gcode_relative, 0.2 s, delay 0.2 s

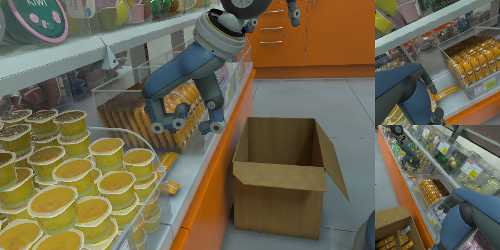R 549 -417 293, 1 0 -100, 82 58 1, 154, tips 26 -17 196, 37 167 198, 7 168 200, -22 168 194. L 699 143 127, -1 -15 -99, -100 1 1, 28, tips 29 -37 177, 30 -113 179, 11 -70 120, -19 -65 107. Camera 499 713 395, 31 -87 -38, -95 -29 -9

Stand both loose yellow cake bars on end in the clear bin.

T1 G91 G1 X0.1 Y0.1 Z0.0
T2 G91 G1 X15.0 Y0.5 Z-17.8 A-0.4 B0.1 C0.1 S28.3
